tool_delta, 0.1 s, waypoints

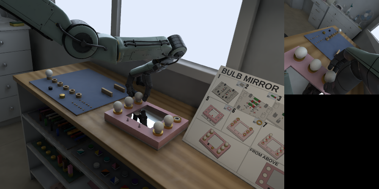R 24 424 891, 0 100 0, -83 0 56, 41, tips 19 26 149, 31 86 150, 8 86 150, -13 48 80. Base. Camera 498, 4 43 90, 100 -9 0

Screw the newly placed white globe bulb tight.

R499500499500500501488t500507500i500494500m500494500r500500500 B500500500
